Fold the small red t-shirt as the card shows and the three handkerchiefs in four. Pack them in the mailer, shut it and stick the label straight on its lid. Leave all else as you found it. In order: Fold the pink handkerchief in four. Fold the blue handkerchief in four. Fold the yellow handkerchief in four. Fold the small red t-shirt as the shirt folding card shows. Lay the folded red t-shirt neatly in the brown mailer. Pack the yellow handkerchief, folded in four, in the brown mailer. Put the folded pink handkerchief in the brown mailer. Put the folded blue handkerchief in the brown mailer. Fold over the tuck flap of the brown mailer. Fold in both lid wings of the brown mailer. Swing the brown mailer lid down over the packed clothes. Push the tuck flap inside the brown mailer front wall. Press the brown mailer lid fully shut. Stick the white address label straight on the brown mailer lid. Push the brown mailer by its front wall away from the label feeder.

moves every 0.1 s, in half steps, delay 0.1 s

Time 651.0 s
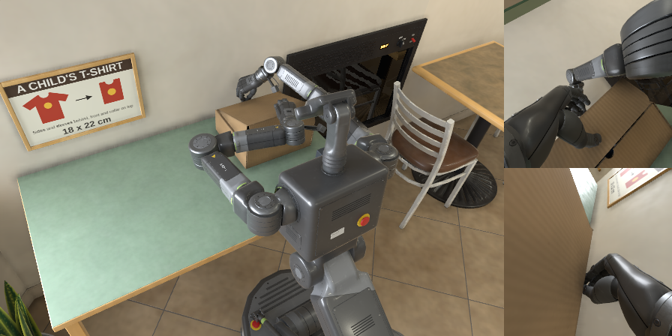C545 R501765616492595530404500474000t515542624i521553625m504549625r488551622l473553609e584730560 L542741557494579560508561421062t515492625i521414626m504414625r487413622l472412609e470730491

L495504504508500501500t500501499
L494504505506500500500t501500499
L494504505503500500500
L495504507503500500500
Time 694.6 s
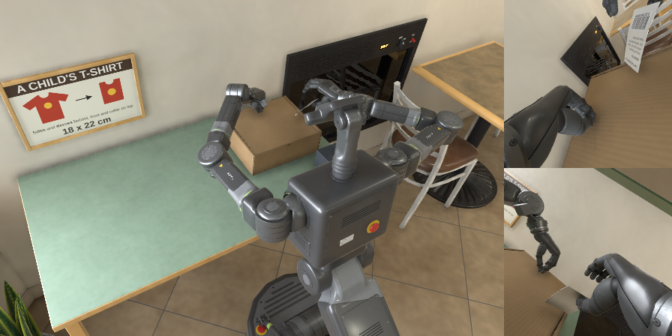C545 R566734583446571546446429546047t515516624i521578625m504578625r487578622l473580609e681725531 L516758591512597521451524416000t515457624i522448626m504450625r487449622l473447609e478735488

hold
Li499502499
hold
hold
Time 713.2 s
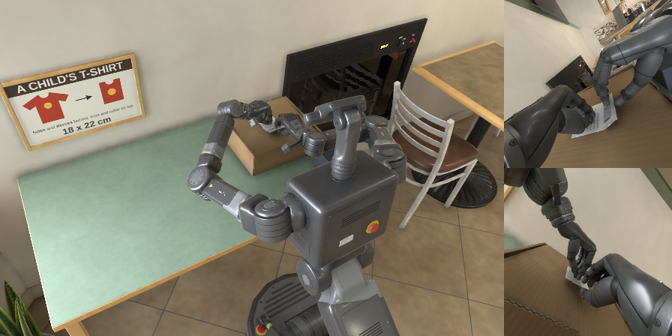C545 R536757560467574559464433565008t515535624i521558625m504558625r487559622l472561609e629750555 L525760572537590523435543438000t514454623i522448626m505449625r487449622l473447609e471752477

R500498497i500501500 L500508497
R506494489496500498500 L502506499
R511488482492500497500t500497500i500503500m500503500r500502500l500502500 L502502499
R516478488490498495500 L500500497
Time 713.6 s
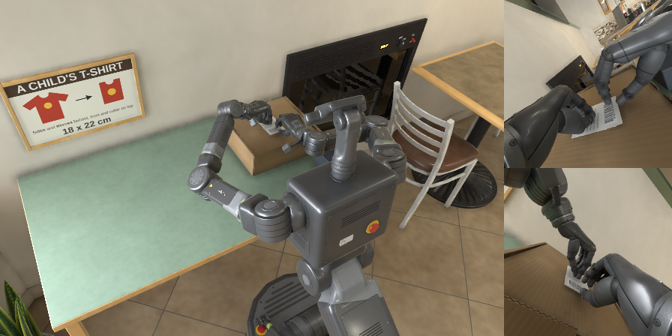C545 R537756559468576556463435567010t515535624i521559625m504559625r487560622l472562609e628750556 L525760572537590523435543438000t514454623i522448626m505450625r487449622l473447609e471751477

R521470500490496495500r500502500l500503500 L500496497
R530462511489494494500t500497500i500503500m500503500r500504500l500504500e544460502 L502492496
R537456518488492492500r500503500l500503500e558452500 L503486497m500504498
R542458521489492494500t500494500i500506500m500506500r500506500l500506500 L503486495
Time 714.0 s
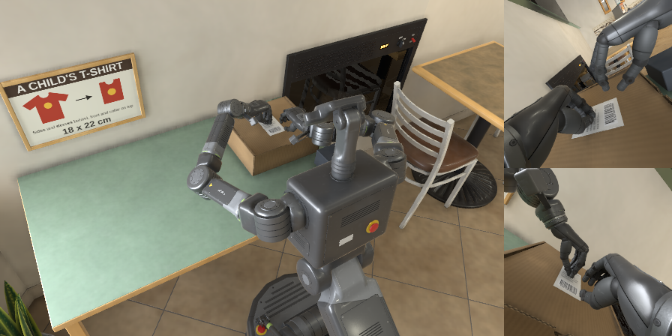C545 R543749561470582548457443570017t515531624i521563625m504563625r487564622l472566609e637742556 L525758572537590523435542437000t514454623i522448626m504449625r487449622l473447609e471750477

R544464520493494495500t500497500i500502500m500502500r500502500l500502500 L502488493
R547466523495494497500t500493500i500507500m500507500r500506500l500506500 L503490492498498501500
R549468526496492495500t501498500i500502500m500502500r500502500l500502500 L506492492500496503500
R555470529497492497500t501493500i500507500m500507500r500507500l500507500 L508494491500496503500t502493498i498508497m500503499
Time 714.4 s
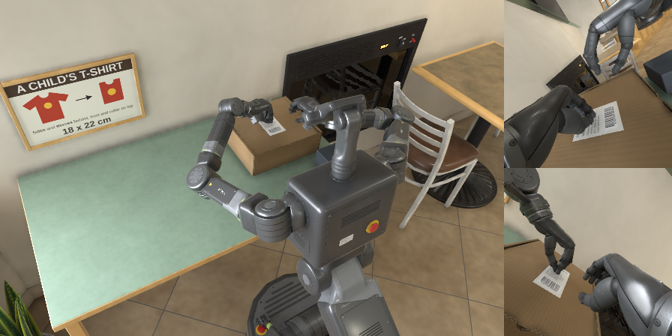C545 R553742566470585543451448570029t515525624i521569625m504569625r487569622l472571609e652736552 L526757571536591523435541436000t514454623i522448626m504450625r487449622l473447609e470750477

R556470531496492498500t500498500i500502500m500502500r500502500l500502500 L509494489500496503500t501500500i499503499m500501500
R557472532495490497500t500493500i500507500m500507500r500507500l500507500 L511496488500496503500
R560474533496490495500t500498500i500502500m500502500r500502500l500502500 L512496490500496503500t501500499i500503499
R562476531497492497500t500493500i500507500m500507500r500507500l500506500 L511496488500494503500
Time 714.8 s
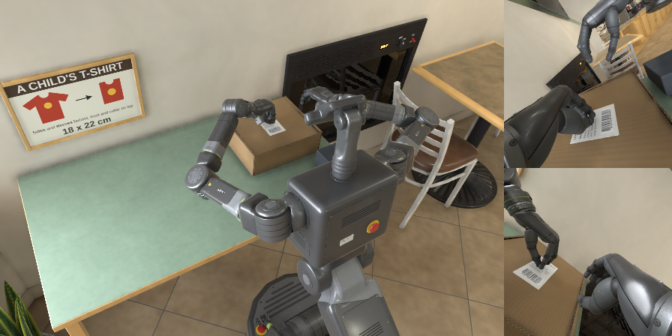C545 R566737573470587538445451568040t515520624i521575625m504575625r487575622l472577610e670730542 L528756569533592523436540434000t514456623i521447626m504450626r487449622l473447609e469749476

R562476531496494498500t500498500i500501500m500502500r500501500l500501500 L511496488498494501500
R559478528497494500500t500493500i500506500m500506500r500506500l500506500 L508498488498496501500
R561480527500496500500t500498500i500502500m500501500r500502500l500502500 L508500488
R559482523t500493500i500507500m500506500r500507500l500505500 L508502488500498503500
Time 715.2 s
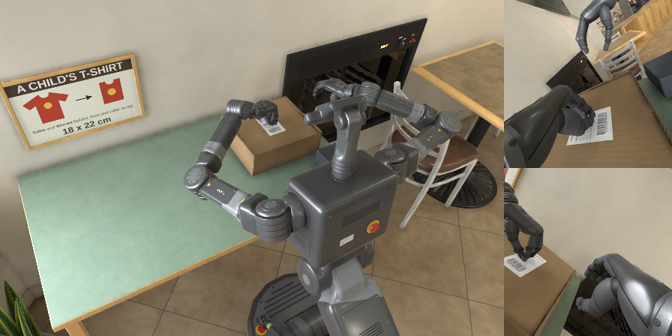C545 R579733580468588535442453566050t515514624i521579625m504580625r487580622l472582610e682725530 L530756567531592524438538432000t514456623i522448626m504450625r487449622l473447609e468749475

R558482521500498500500t500498500i500502500m500502500r500502500l500501500 L509502489
R557484520t500493500i500506500m500507500r500506500l500506499 L509502489501498502500
R555486518500498500500t500498500i500501500m500502500r500501500l500502500 L508502488500498500500
R553488515502498499500t500493500i500506500m500507500r500506500l500507499 L506502489498498501500
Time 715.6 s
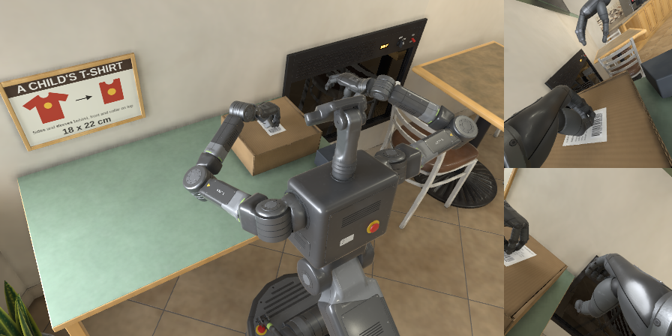C545 R592729584468588535441453566061t515509624i521585626m504585625r487585622l472587609e690721519 L533757565530592524438538431000t514456623i522448626m504450625r487449622l473447609e467750474

R550488512502498499500t500498500i500502500m500502500r500502500l500502500 L505502490498498501500
R545490512500498500500t500493500i500507500m500507500r500507500l500504499e515498471 L505504490
R542492511t500498500i500503500m500502500r500503500e512498474 L505504490500498500500t500499499i500502499
R536492508500498500500t500493500i500507500m500507500r500507500l500506498e509498479 L503504492
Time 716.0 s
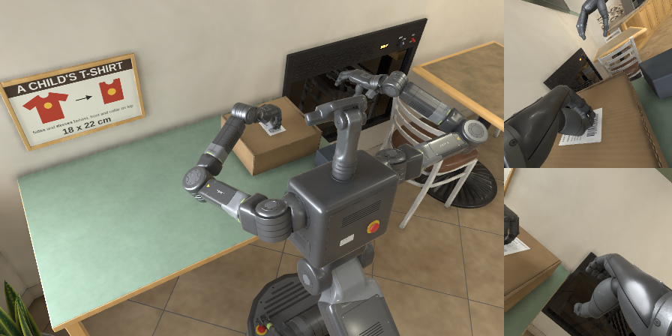C545 R602728588467588535440452565072t515504624i521590626m504591625r487591622l472592608e693720512 L534758564529593524439537430000t514457623i522448626m504450625r487449622l473447609e467750474

R531494505t500489500i500511500m500510500r500511499l500508496e507494481 L503502492501498502500
R518494503t500485499i500511500m500515500r501512500l500510495
Ri500507499l499509495
R499496498i500505499r500506500l499506497
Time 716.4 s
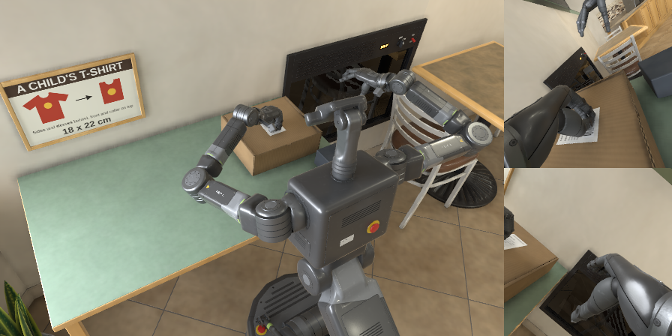C545 R606727589467588534440453564096t515489623i521602625m504605626r488604622l473600605e694719509 L534759563528593524440537429000t514457622i522448626m504450625r487449622l473447609e467750473

Rl499505497
L500498497
hold
hold
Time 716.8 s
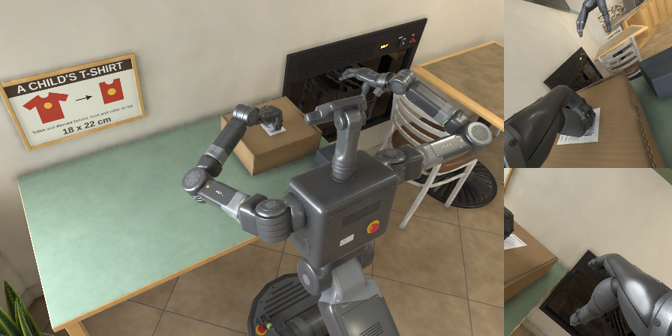C545 R606727589467588534440453564096t515488623i522606624m504606625r487607622l473602604e694719509 L534759563528593524439537429000t514457622i522448626m504450625r487449622l473447609e467750473

hold
Lt500498500
L500502497
L500504497
L499506498
L499506498
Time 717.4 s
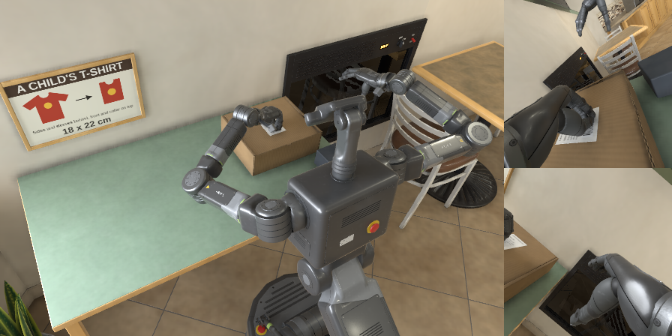C545 R606727589467588534440453564096t515488623i522606624m504606625r487607622l473602604e694719509 L534760563528593524439537429000t514456623i522448626m504450625r487449622l473447609e467751473

L497506497
L497508497t501494498i499505498m500502499
L499508498t501489496i499509497m500504498
L499508498497500500500
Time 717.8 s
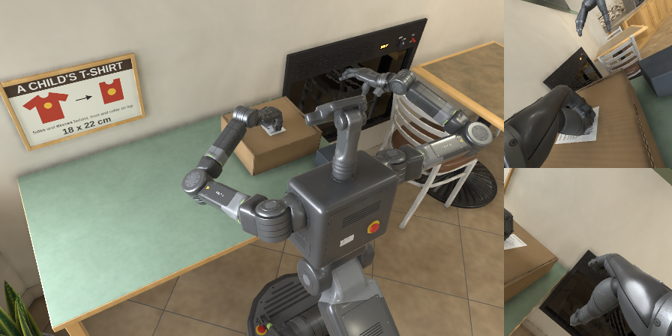C545 R606727589467588534440453564096t515488623i522606624m504606625r487607622l473602604e694719509 L534760563528593525440537430000t514455622i522448626m504449625r487449622l473447609e467751473

Lt502489496
L497508497
hold
Li498509496
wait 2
Lt502493498i498506498m501503499
Lt501500500i499503499m500501500
Lt501501500i499503499
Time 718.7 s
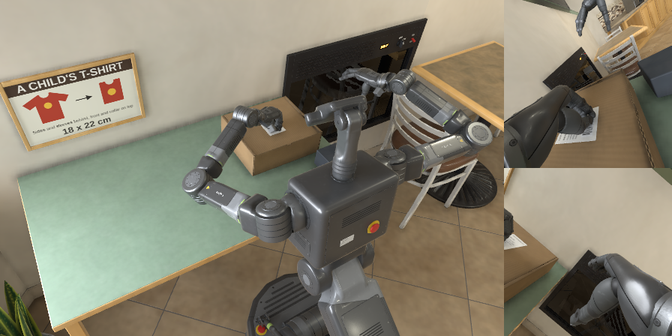C545 R606727589467588534440453564096t515488623i522606624m504606625r487607622l472602603e694719510 L534760563528593525440537429000t514454623i522447626m504449625r487449622l473447609e467751473

Lt501495498i499506498m500503499
Lt502490496i499509496m501504498
Lt502489496
Li498509496
Li498509497
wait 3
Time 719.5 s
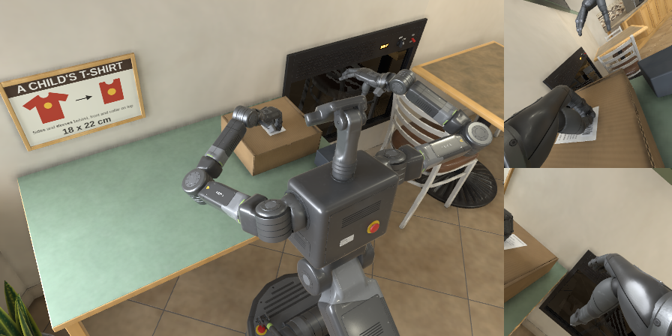C545 R606727589467588534440453564096t515488623i522606624m504606625r487607622l472603603e694719510 L534760563528593525440537429000t514453622i522448626m504449625r487449622l473447609e467751473

hold
hold
hold
L500508497
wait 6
L499508498
L497508500
L497506503
L494506508
L491506511
L488506513
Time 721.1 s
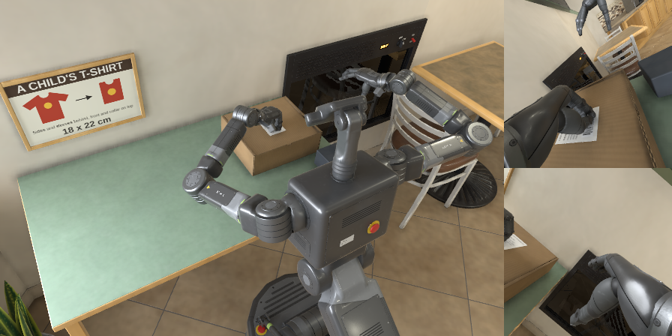C545 R606727589467588534440453564096t515488623i522606624m504606625r487607622l472603603e694719509 L534760564528593524439537429000t514453622i522448626m504450624r487449622l473447609e467751474

L488508513
L486508515
L488506513
L486508515
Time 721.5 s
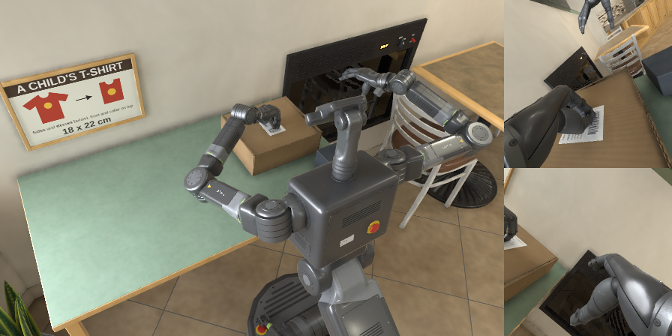C545 R606727588467588534440453564096t515488623i522606624m504606625r487607622l472603603e694719509 L532760567528593524440537429000t514453622i522448626m504450624r487449622l473447609e468751475

L488508516
L488508516
L486508515
L486508515
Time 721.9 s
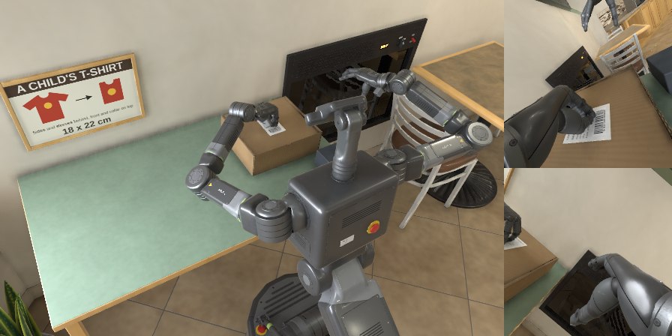C545 R606727588467588534440453564096t515488623i522606624m504606625r487607622l472603603e694719509 L530760570528593524440537429000t514453622i522448626m504450624r487449622l473447609e470750477

L486508515
L486506515
L486508515
L489508515
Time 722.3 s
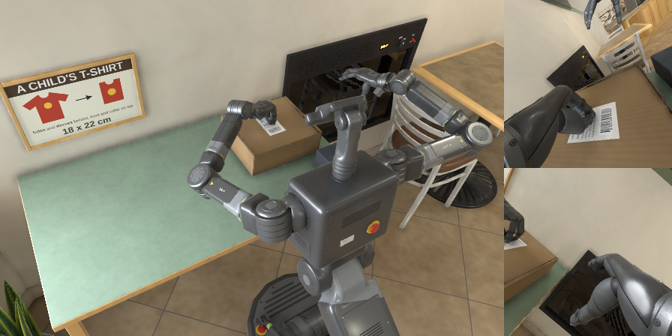C545 R606727589467588534440453564096t515488623i522606624m504606625r487607622l472603603e694719510 L528760573528593524439537429000t514453622i522448626m504450624r487449622l473447609e471749478

L488508516
L486508515
L488508513
L488508513
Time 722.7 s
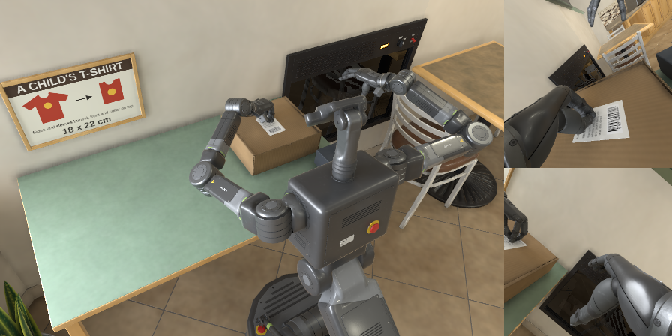C545 R606727589467588534440453564096t515488623i522606624m504606625r487607622l472603603e694719510 L527760576528593524439537429000t514453622i522448626m504450624r487449622l473447609e472748480

L489508512
L489508509
L492508507
L493508504
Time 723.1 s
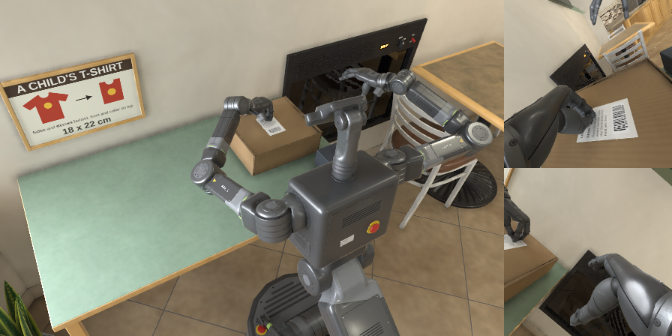C545 R606727589467588534440453564096t515488623i522606624m504606625r487607622l472603603e694719510 L525760578528593524440537429000t514453622i522448626m504450624r487449622l473447609e473748481

hold
hold
hold
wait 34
L499490498
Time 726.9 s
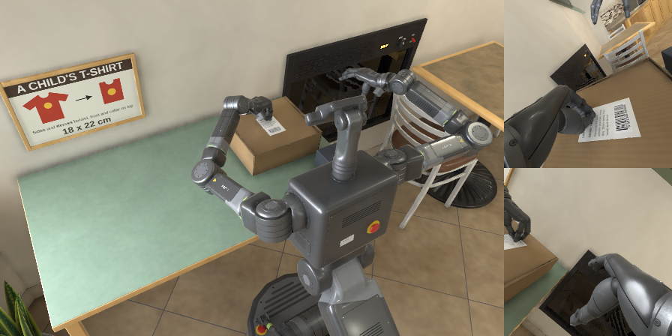C545 R606727589467588534440453564096t515488623i522606624m504606625r487607622l472603603e694719510 L525759579528593524440537429000t514453622i522448626m504450624r487449622l473447609e474748481

L499482496
L502476493501498502500
L504476489503496503500
L510478484503492503500
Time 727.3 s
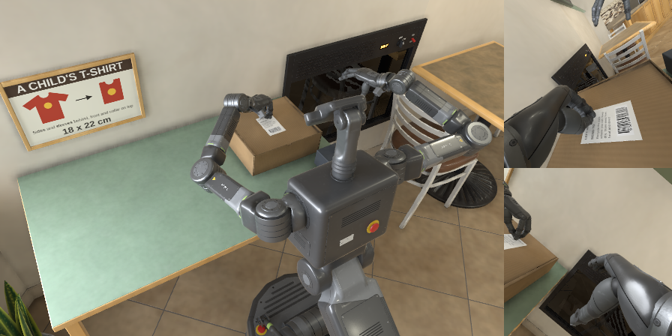C545 R606727589467588534440453564096t515488623i522606624m504606625r487607622l472603603e694719509 L525756578527593525440536429000t514453622i522448626m504449625r487449622l473447609e473746481

L514482477504488505500
L519488470505486506500
L525488465505484506500
L531488460505484506500t501498500i498505498m500502500
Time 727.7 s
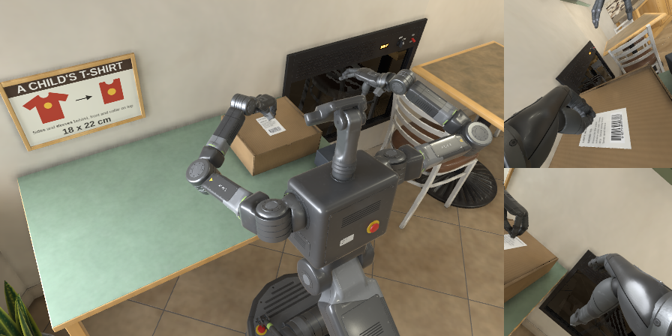C545 R606727589467588534440453564096t515488623i522606624m504606625r487607622l472603603e694719509 L529753572520593530446536424000t514453622i522448626m504449625r487449622l473447609e469745478

L536488453507484508500t501501500i499503499m500501500
L538492449507482508500
L540494449507482508500
L542496450507482508500e505500506
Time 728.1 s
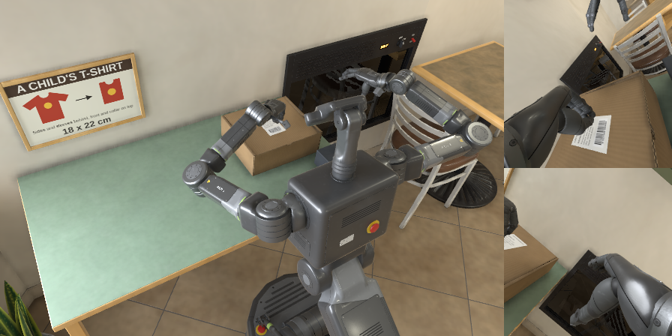C545 R606727589467588534440453564096t515488623i522606624m504606625r487607622l472603603e694719509 L537751563510592537454537419000t514455623i522448626m504449625r487449622l473447609e467746476

L540498452507480508500i500503499m499501500
L540500449507480508500
L542502448507480508500t500499500
L542504448507482508500
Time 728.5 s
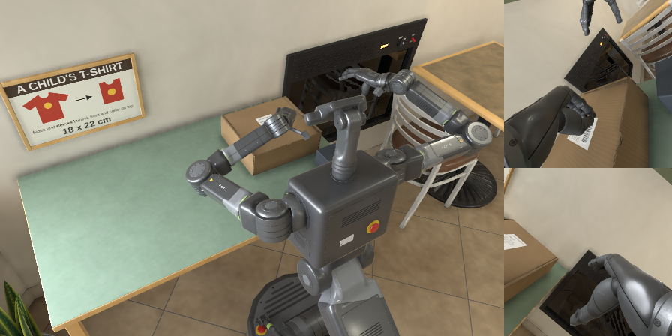C545 R606727589467588534440453564096t515488623i522606624m504606625r487607622l472603603e694719510 L545752553499590543465540415000t514456623i522448626m503450626r487449622l473447609e471747479

L542506450507482508500
L539508453507482508500m501500499
L534508460505482506500
L528514465502486506500i500502499e538500525
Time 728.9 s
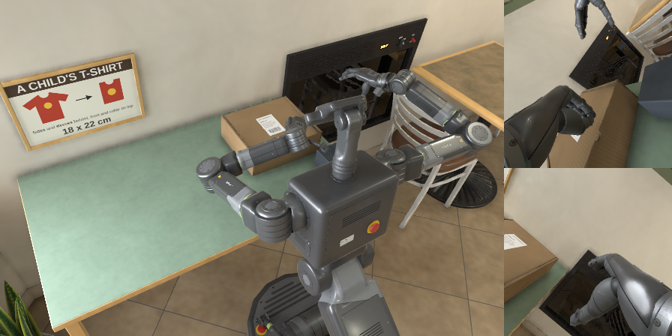C545 R606727589467588534440453564096t515488623i522606624m504606625r487607622l472603603e694719510 L553753543489588546474543413000t514455623i522448626m504449625r487449622l473447609e479748485

L523524469502490506500e529504518
L519534473503494503500t500500499m500501500e523514509
L514544477501496502500e518524503
L508544485501496502500e511524498
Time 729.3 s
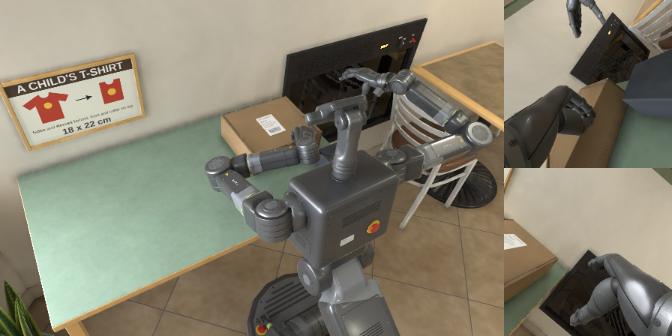C545 R606727589467588534440453564096t515488623i522606624m504606625r487607622l472603603e694719510 L558760538484587547478543413000t514456622i523448626m504449625r487449622l473447609e483751487

L503540492
L500536497
L497534500
L497530503
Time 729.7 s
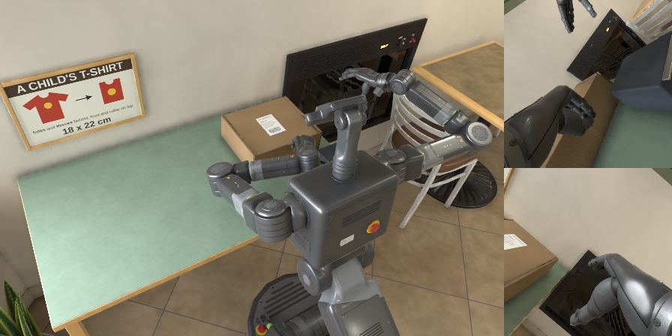C545 R606727589467588534440453564096t515488623i522606624m504606625r487607622l472603603e694719510 L558769537483587547479544413000t514456622i523448626m504450625r487449622l473447609e484756485

L495524504
L496514501
hold
hold
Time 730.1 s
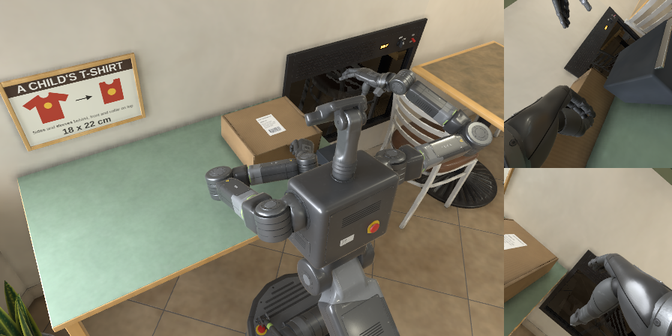C545 R606727589467588534440453564096t515488623i522606624m504606625r487607622l472603603e694719510 L558773538483587547479544413000t514456622i523448626m504450625r487449622l473447609e483758483

L500498497
hold
L500498500
L495498504m500501499
L494498508
L492498509
L492498509
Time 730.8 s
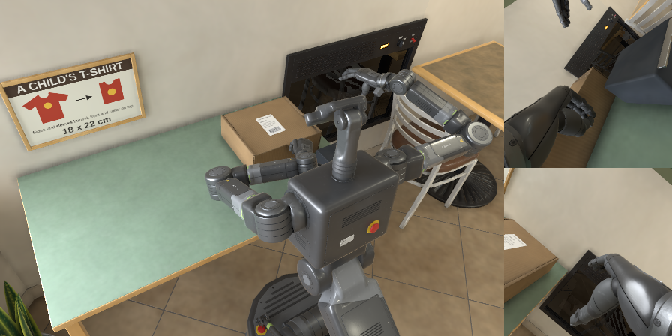C545 R606727589467588534440453564096t515488623i522606624m504606625r487607622l472603603e694719510 L557773539483587547479544413000t514456622i523448626m504450625r487449622l473447609e482758483

L492498507t500499500
L492498507e497490503
L492498509
L492498509
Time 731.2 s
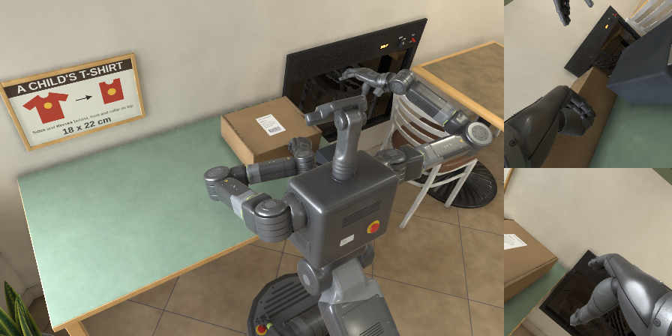C545 R606727589467588534440453564096t515488623i522606624m504606625r487607622l472603603e694719510 L556772541483586547479544413000t514456622i523448626m504450625r488450621l473447609e481756483

L492498509
L492498509
L492498509
L491498508
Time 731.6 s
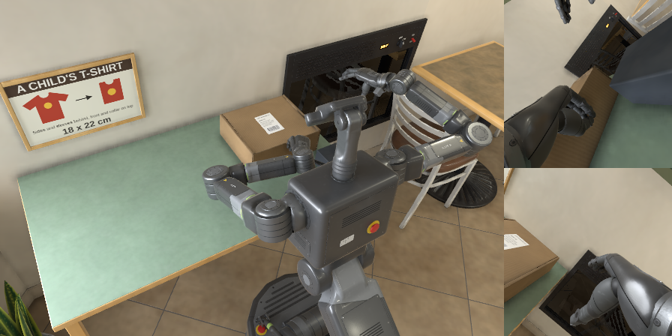C545 R606727589467588534440453564096t515488623i522606624m504606625r487607622l472603603e694719510 L555772543483587547479544413000t514456623i523448626m504450625r488450621l473447609e480756483

L491498508
L492498509
L492498509
L492498509
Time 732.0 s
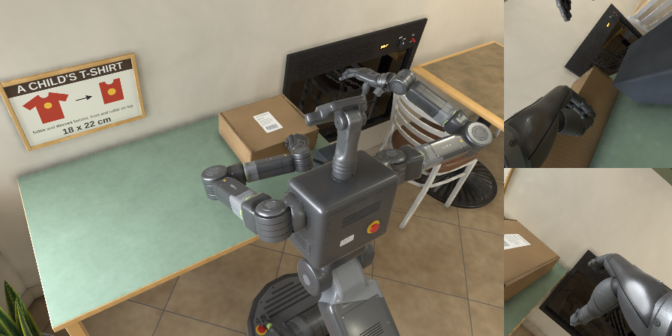C545 R606727589467588534440453564096t515488623i522606624m504606625r487607622l472603603e694719510 L553772545483586547479544413000t514456623i523448626m504450625r488450621l473447609e479756482

L492498509
L492498509
L492498509
L492498509
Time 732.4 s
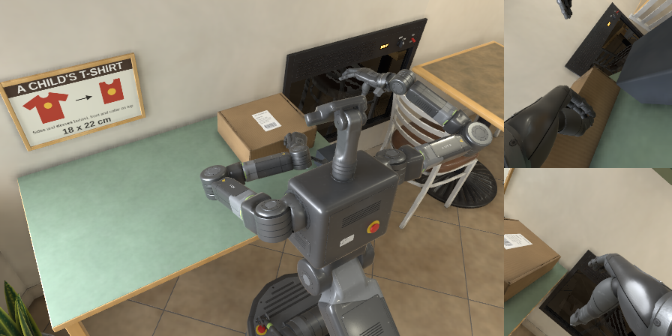C545 R606727589467588534440453564096t515488623i522606624m504606625r487607622l472603603e694719510 L552772548483586547479544413000t514456623i523448626m504450625r488450621l473447609e479755482

L494498508
L494498508
L491498508
L491500508
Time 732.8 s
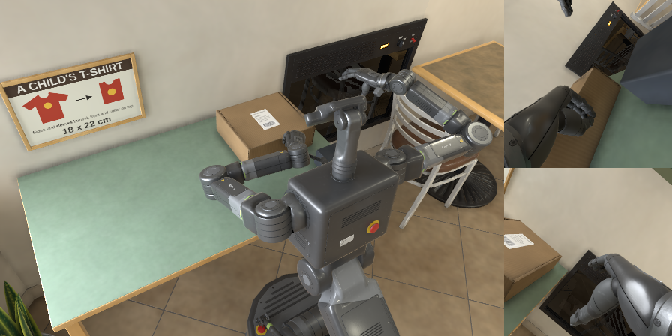C545 R606727589467588534440453564096t515488623i522606624m504606625r487607622l472603603e694719510 L551772550483587547479544413000t514456623i523448626m504450625r488450621l473447609e478755481

L492500509
L492498509
L492498509
L492498509
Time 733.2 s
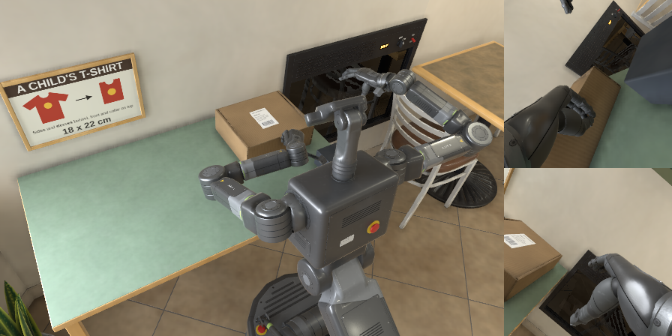C545 R606727589467588534440453564096t515488623i522606624m504606625r487607622l472603603e694719510 L549772552483586547479544413000t514456623i523448626m504450625r488450621l473447609e478755481

Le500490503
Li499503499
L499498498500500500500
hold
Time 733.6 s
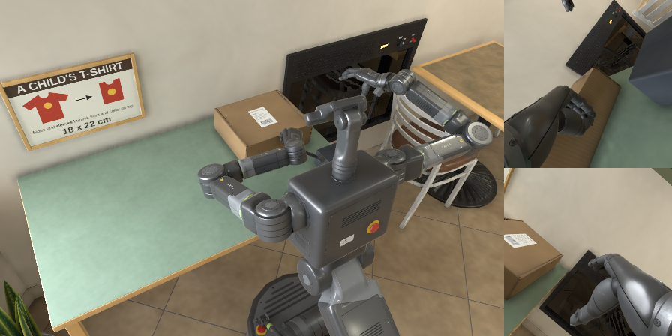C545 R606727589467588534440453564096t515488623i522606624m504606625r487607622l472603603e694719510 L548772553483586547479544413000t514456623i522448626m504450625r488450621l473447609e477754481

hold
hold
hold
Li499502500
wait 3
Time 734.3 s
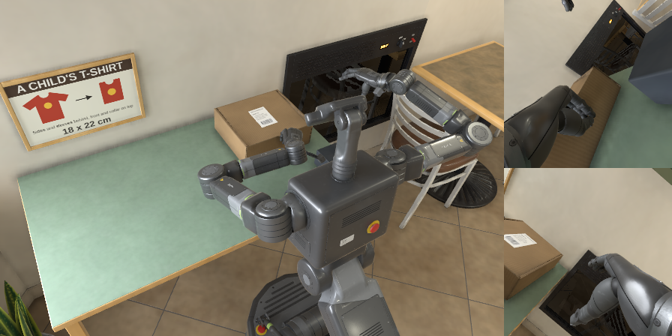C545 R606727589467588534440453564096t515488623i522606624m504606625r487607622l472603603e694719510 L548772553483586547479544413000t514456623i522448626m504450625r488450621l473447609e477754481

Li500502499
hold
hold
L505490485
L508480472
